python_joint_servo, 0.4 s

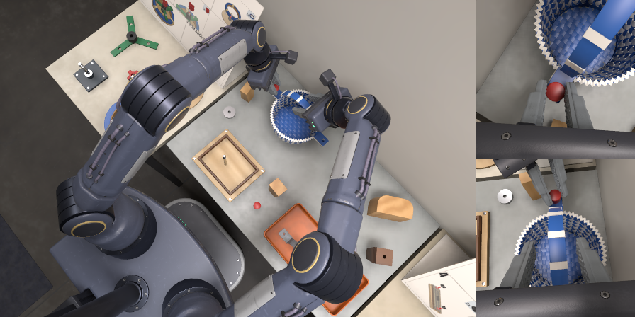R joints -13 60 9 51 7 65 104, 621 65 977, -1 57 -82, 100 0 -1, 46. L joints -19 53 -40 73 41 57 89, 622 171 907, 19 -36 -91, -88 -47 0, 20. Torso joints 498. Base. Camera 280 -59 1805, 14 15 -98, 75 -66 0
right.servo_j([-0.227, 1.050, 0.157, 0.892, 0.125, 1.134, 1.823])
right.gripper.move(0.046)
left.servo_j([-0.331, 0.925, -0.698, 1.272, 0.717, 0.988, 1.561])
left.gripper.move(0.020)
torso.move(0.498)
base.move(0.000, 0.000, 0.000)

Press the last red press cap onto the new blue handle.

right.servo_j([-0.212, 0.890, 0.143, 1.065, 0.133, 1.101, 1.850])
left.servo_j([-0.331, 0.926, -0.698, 1.273, 0.717, 0.986, 1.561])
left.gripper.move(0.000)
